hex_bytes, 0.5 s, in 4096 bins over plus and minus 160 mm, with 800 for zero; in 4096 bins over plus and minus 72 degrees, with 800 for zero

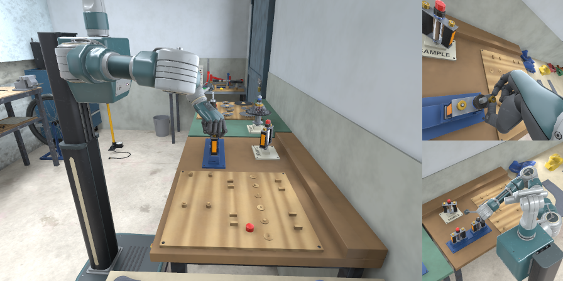R 13 336 842, 0 100 0, 79 0 -62, 6, tips 16 31 106, 19 62 108, 7 43 69, -10 42 60, -22 41 54. Base. Camera 440, 0 38 92, 100 -1 0

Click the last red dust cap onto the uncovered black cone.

7F780679F800800800D7D8067A88007EA8597F78007FD81A8027E08458007F5831800800800
